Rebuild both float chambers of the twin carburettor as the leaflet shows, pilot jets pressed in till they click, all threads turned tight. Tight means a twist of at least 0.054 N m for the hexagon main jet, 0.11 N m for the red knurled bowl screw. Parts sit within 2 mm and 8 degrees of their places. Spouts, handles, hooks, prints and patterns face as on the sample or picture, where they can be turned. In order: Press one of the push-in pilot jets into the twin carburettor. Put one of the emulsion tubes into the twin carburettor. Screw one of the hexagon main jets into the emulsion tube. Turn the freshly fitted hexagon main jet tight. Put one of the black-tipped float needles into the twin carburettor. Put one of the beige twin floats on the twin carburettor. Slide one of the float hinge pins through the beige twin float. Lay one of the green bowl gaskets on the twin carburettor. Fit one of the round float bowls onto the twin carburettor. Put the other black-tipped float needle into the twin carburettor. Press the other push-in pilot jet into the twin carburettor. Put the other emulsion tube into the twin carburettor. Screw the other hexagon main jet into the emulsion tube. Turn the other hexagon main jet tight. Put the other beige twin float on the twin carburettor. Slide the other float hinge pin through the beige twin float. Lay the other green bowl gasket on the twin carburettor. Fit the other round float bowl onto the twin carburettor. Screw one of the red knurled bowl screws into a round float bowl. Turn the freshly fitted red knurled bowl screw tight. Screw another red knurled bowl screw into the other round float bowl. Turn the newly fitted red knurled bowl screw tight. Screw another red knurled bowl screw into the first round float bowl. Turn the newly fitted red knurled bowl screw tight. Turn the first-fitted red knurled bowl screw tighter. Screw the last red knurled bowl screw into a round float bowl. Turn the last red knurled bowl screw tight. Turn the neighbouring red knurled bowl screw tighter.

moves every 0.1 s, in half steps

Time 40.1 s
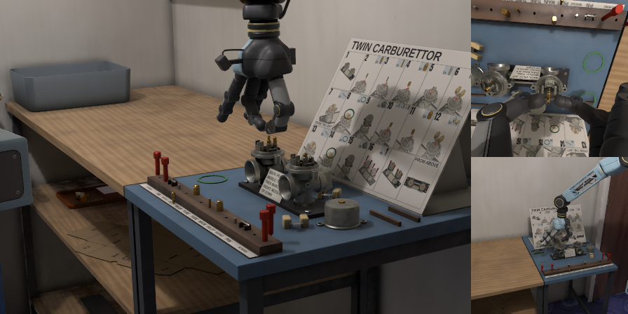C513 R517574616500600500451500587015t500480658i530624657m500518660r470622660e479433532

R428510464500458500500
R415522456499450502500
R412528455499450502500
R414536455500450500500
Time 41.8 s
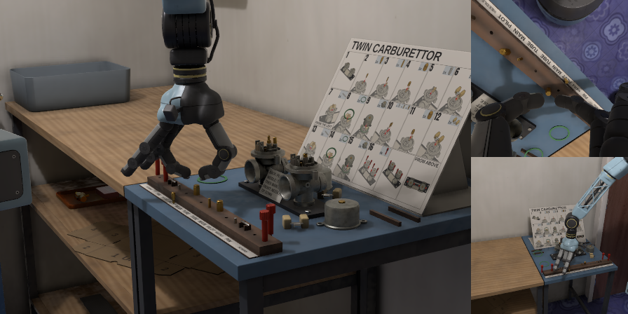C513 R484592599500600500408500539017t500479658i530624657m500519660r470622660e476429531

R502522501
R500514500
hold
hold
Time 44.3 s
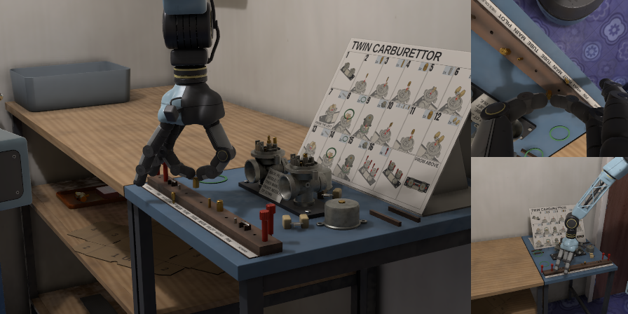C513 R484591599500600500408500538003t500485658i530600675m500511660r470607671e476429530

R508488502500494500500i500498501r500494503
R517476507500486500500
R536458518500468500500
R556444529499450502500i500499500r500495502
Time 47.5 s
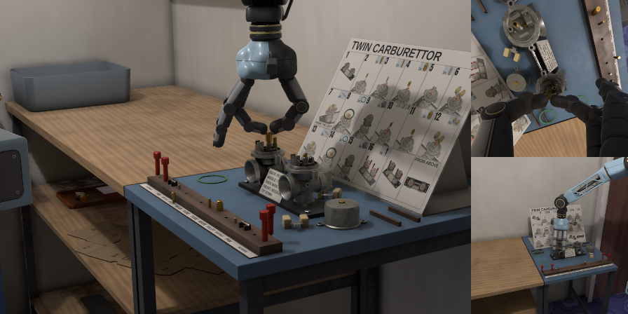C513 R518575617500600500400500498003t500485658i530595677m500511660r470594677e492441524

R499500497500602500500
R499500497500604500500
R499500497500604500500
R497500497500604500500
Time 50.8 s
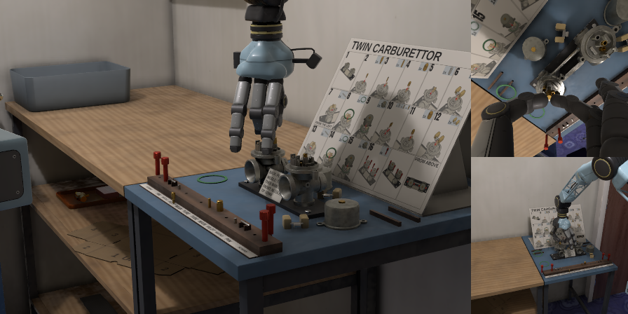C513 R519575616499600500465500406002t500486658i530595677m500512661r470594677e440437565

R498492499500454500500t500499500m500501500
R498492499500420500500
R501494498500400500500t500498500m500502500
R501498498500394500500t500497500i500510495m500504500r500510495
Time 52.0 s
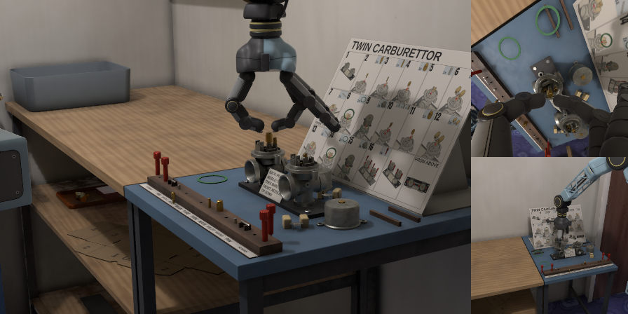C513 R518574616500600500600500493012t500481658i530623658m500516660r470624657e459431549

R500500500499394502500i500501499
R500502500500394500500r500502498e545502464
R500500500500394500500
R501500498500394500500
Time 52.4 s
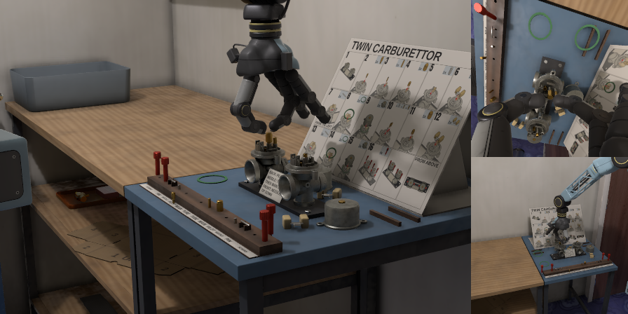C513 R518574616500600500571500570012t500481658i530625657m500516660r470623659e468431542

R500500500499394502500r500503497
R500502500499394502500
R503502499499392502500
R501502498500392500500
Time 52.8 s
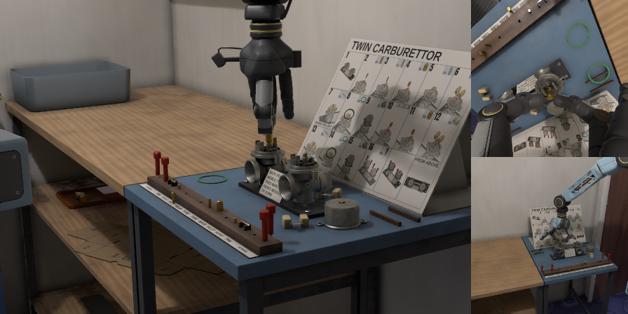C513 R518574616499600500514500599012t500481658i530625657m500516660r470622659e475433536

R500500500500394500500
R500500500500396500500
R502500501500398500500
R500502500499398502500
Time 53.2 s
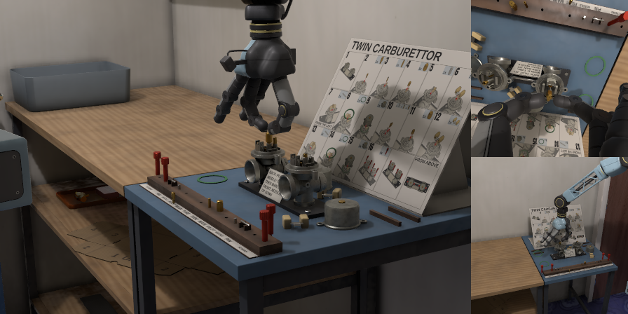C513 R518574616500600500436500577012t500481658i530625657m500516660r470622659e483435531

R498502499499398502500
R500504500500398500500
R500506500500398500500
R500508500500404500500
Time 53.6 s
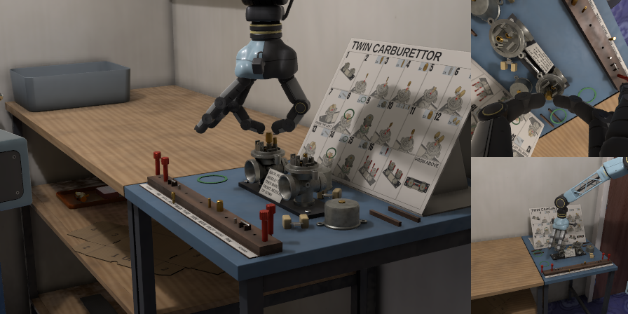C513 R518575616499600500401499516012t500481658i530625657m500516660r470622659e490440525

R502506501500438500500
R500502500500474500500
hold
hold
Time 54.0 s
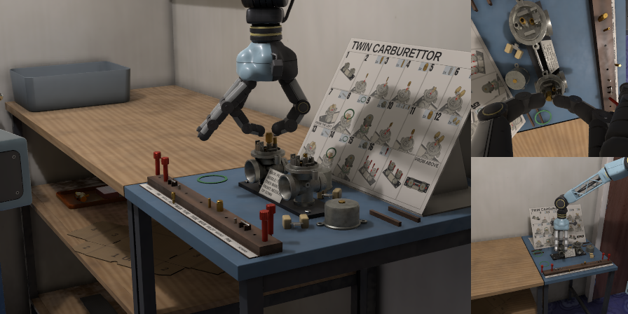C513 R518575617499600500401499488012t500481658i530625657m500516660r470622659e493442524

R501500498
hold
hold
hold
R499500497
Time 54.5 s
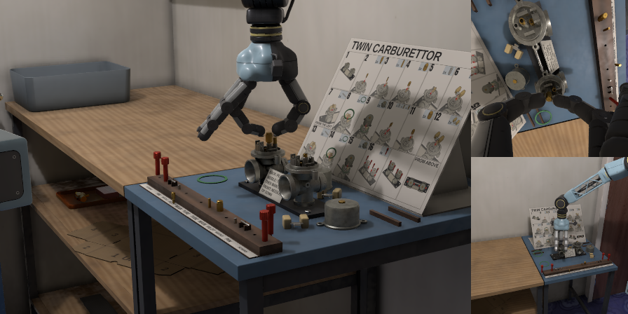C513 R518576616499600500401499488012t500481658i530625657m500516660r470622659e493442524

hold
hold
hold
R500500500500504500500t500504499m500497500r500502498
R499500502500508500500t500505499m500495500
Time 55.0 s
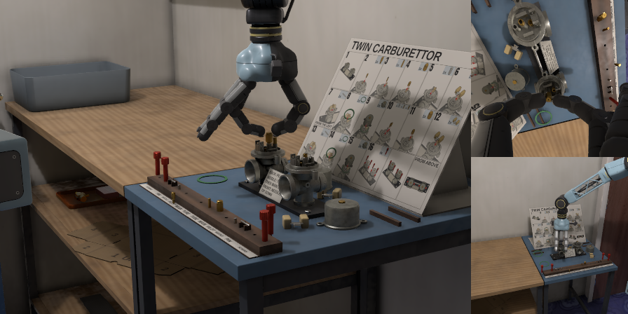C513 R518576616499600500401499490009t500482658i530625657m500515660r470622660e493441523

R499500502500520500500t500505500
R500500500500536500500t500499500m500495500r500503497e494496506
R500500500500564500500t500502499i500499501m500496498
R501500498500588500500t500507495i500494505m500489493r500500499
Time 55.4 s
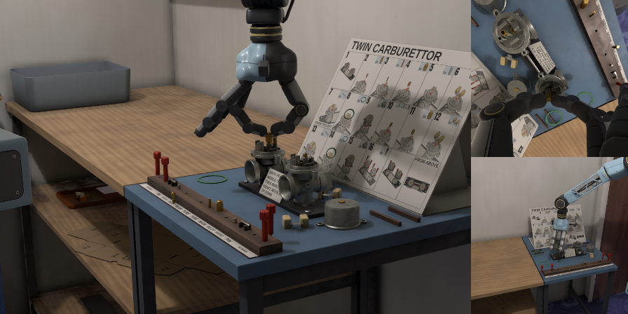C513 R518576616499600500402499522005t500484658i530624657m500512660r470621661e491440525

R502500501500600500500t500507496i500493506m500490494r500499501
R502498501500604500500t500507496i500492506m500488493r500498501
R502498501500604500500t500508496i500492506r500499501
R503498499501604498500i500492505m500487493
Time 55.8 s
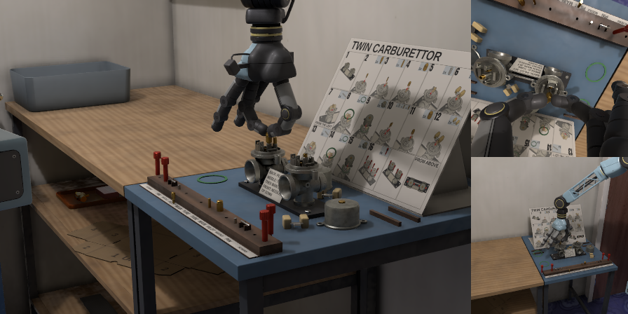C513 R518576616499600500441499581005t500484658i530615665m500512660r470618663e484437531

R503498499501602498500t500508495i500494504m500486492r500495503
R503500499500602500500t500509495i500495503m500485491r500498502
R503500497500604500500i500497503m500484490r500498501
R503498497500606500500i500497502m500483490r500495503
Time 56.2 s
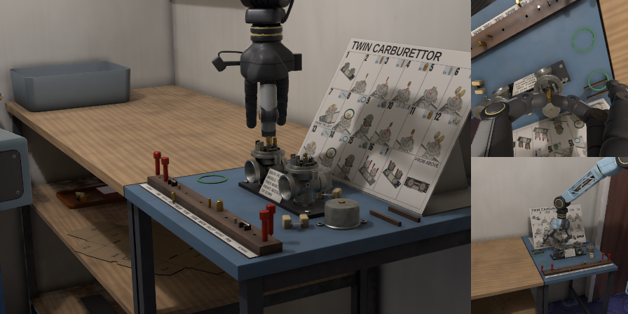C513 R518576617499600500509500600005t500485658i530609669m500513661r470614665e476434537

R503500497501608498500t500510494i500497502m500482489r500496503
R503500497500608500500i500497502r500494504
R502500494500608500500i500498501m500481488r500495503
R502500494500608500500t500511493i500498501m500480487r500497502
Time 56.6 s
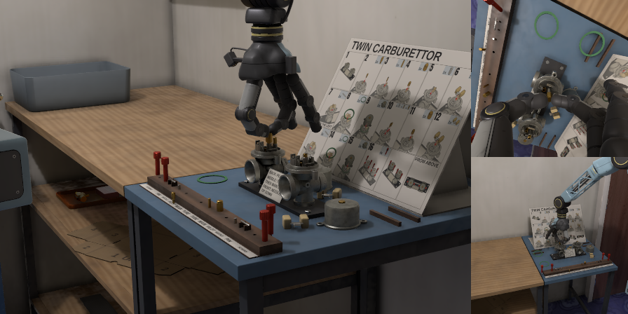C513 R519576617499600501575501566005t500485658i530606671m500513661r470607670e469432543

R502500494500610500500i500497501r500497502
R502500494498610499500t500512492i500498501m500479486r500496502
R502500494498608499500i500498501r500497501
R500500494498608499500t500513492i500498501m500478485r500497501
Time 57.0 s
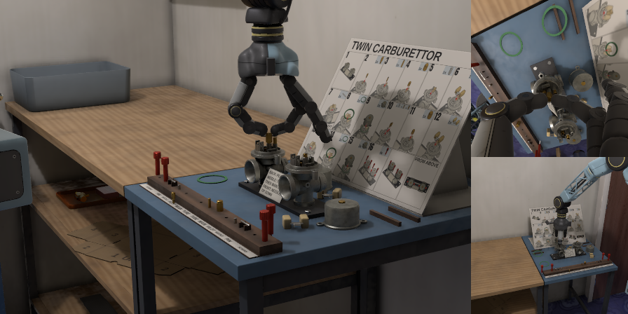C513 R519576617499600500600501496005t500485658i530603672m500513661r470604672e461432549

R500500494500608500500m500477485r500497501
R500500494500608500500t500513491i500497502m500476484r500497502
R499500496500608500500
R499500496500582500500t500515490i500497502m500475482r500497502
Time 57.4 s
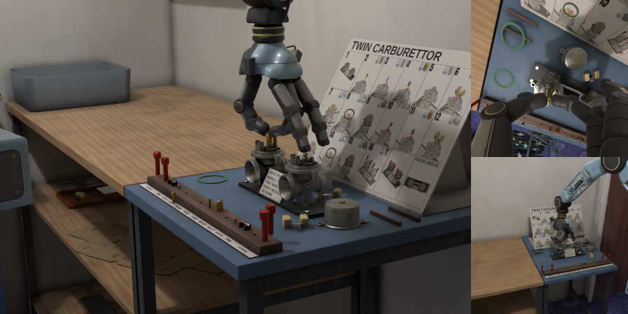C513 R519576616499600501570501429004t500484658i530600674m500512661r470601673e453433555

R499500496498542499500
hold
Rt500516489i500498501m500474480r500497501
hold
Rt500512493i500498501m500480487
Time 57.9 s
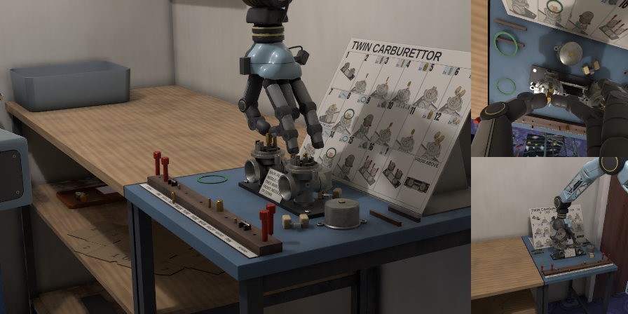C513 R519576616499600500563500422004t500484658i530598675m500512661r470597675e451434557

R497498497500494500500t500504498i500501500m500494497r500501500
R497496497500482500500t500499500m500501500r500502499
R497494497500448500500r500502499
R499494497500414500500t500499500
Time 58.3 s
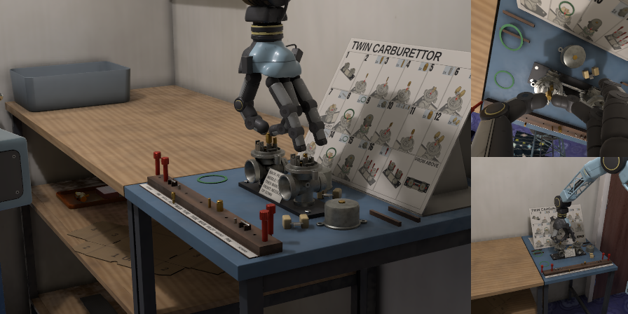C513 R519576616500600500573500432005t500484658i530599675m500513661r470598675e452433555

R501496498500394500500t500498500m500502500
R500498500500392500500t500497500i500512492m500504500r500512493
R498498499500392500500i500515491r500516490
R498500499500392500500i500516489m500502499r500516490
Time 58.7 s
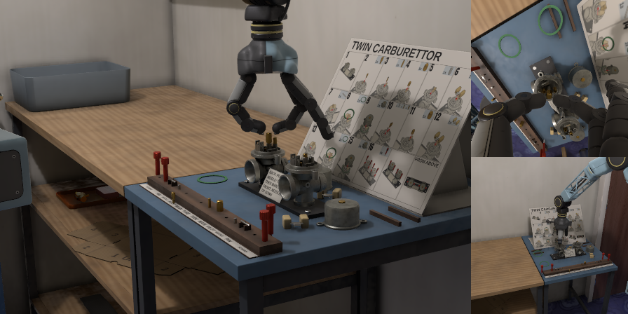C513 R519575616500600500600500499011t500482658i530608669m500516661r470608669e459431549

R500500500499392502500i500515489r500513491
R500500500499394502500i500511491r500509493
R500500500500394500500r500508494e545504466
R500500500500394500500
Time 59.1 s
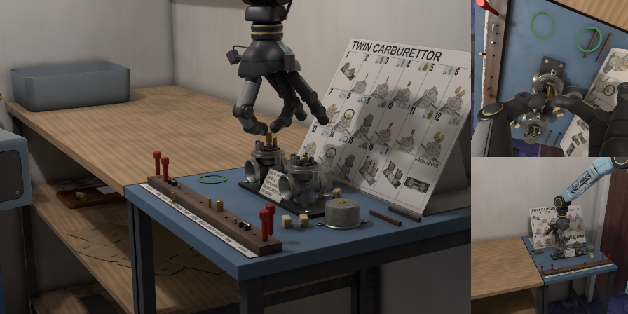C513 R519575616499600500574501567012t500481658i530623658m500516660r470622659e467432543

R500498500500394500500
R500500500500394500500i500501499
R499500497500392500500
R499500497500392500500
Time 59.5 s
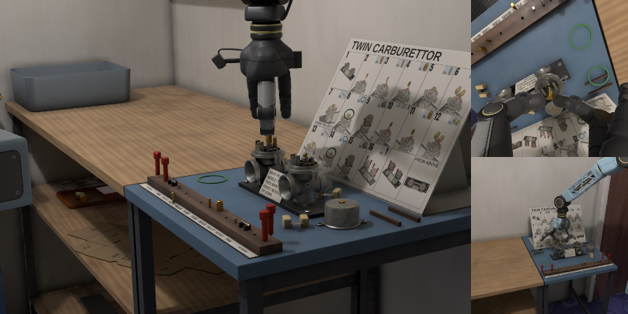C513 R518575616500600500508500600012t500481658i530624657m500516660r470624657e475433537

R500500500499394502500
R500500500499396502500r500500499
R500502500500396500500
R500500500500398500500r500501499
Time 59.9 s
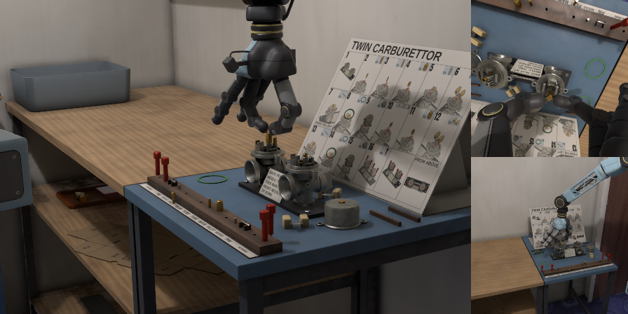C513 R518575616499600500432499573012t500481658i530624657m500516660r470621660e483435531

R498500499500398500500r500503497
R500502500500398500500r500503497
R500504500500398500500r500505496
R498508499500400500500r500503497e542530474
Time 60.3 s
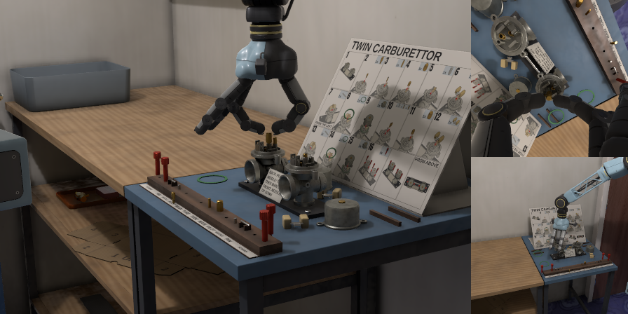C513 R518575616499600500401499511012t500481658i530624657m500516660r470621660e490439526

R499506502500430500500
R500502500500468500500r500504496
Rr500503497
hold
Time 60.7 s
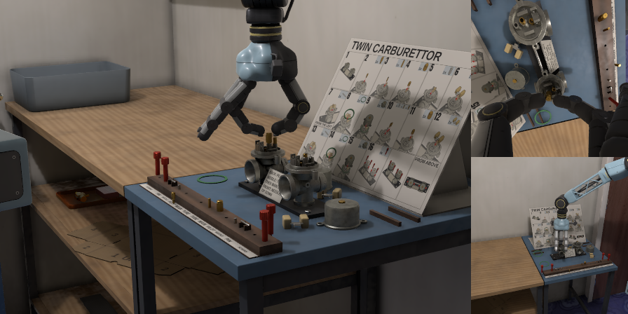C513 R518575616499600500401499488012t500481658i530624657m500516660r470620661e494442523

hold
R501500498500504500500t500503500m500497500r500505496
R501502498500508500500t500505500m500495500
R501502498500520500500t500505500
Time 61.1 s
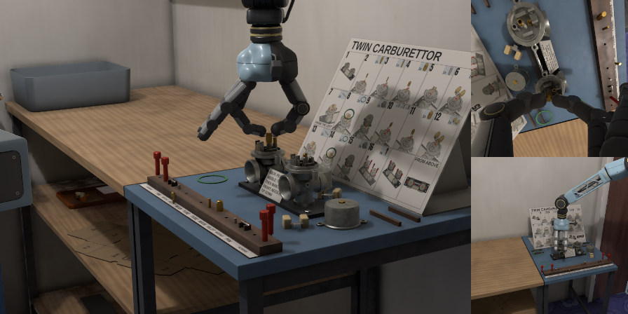C513 R518576616499600500400499492006t500484658i530624657m500513660r470622659e493442523

R500500500500536500500t500505500m500495500
R498500499500564500500t500502498i500499501m500495497r500502498
R498500499500588500500i500497503r500500499
R498502499500602500500i500495504r500499501
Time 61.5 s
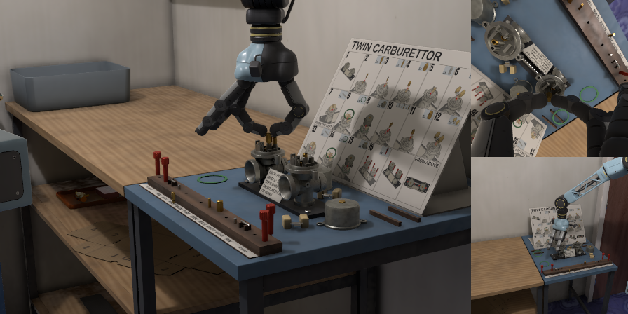C513 R518576616499600500405499530004t500484658i530624658m500512660r470622660e489439526

R500500500500604500500i500495504m500496498
R503500499500604500500t500503499i500496503m500496498r500501499
R503500499500604500500
R503500499500602500500i500498502m500495498
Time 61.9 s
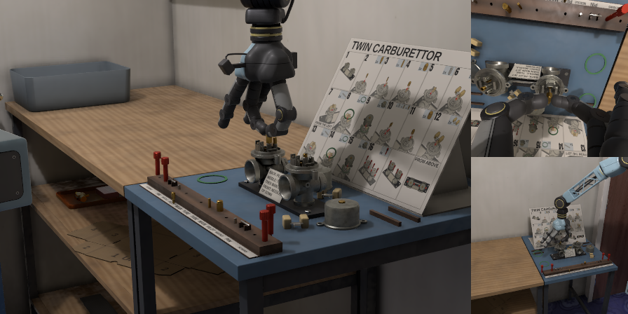C513 R518576616499600500457499590004t500485657i530619662m500513660r470620661e482436532

R503500499500602500500m500494497r500498501
R503500499500604500500i500497502m500493497r500497503
R503500499500606500500i500497502m500492496r500495504
R501500496500608500500t500503498i500497502m500491496r500495503
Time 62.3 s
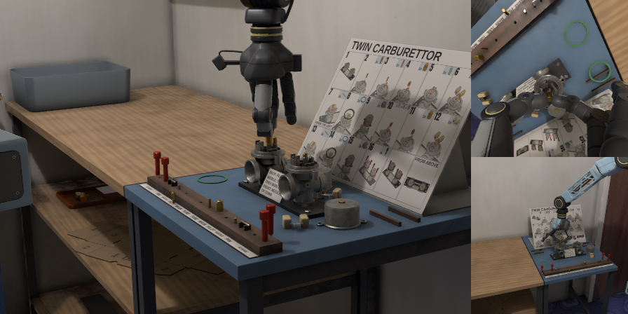C513 R518576616499600500528500596004t500485657i530615664m500513660r470617664e474433538

R501500496500608500500t500504498m500490495r500498502
R501500496500608500500i500498502r500497502
R501502496498608499500t500504498i500498502m500488494
R502502494498608499500t500505497i500497502m500488493r500501499
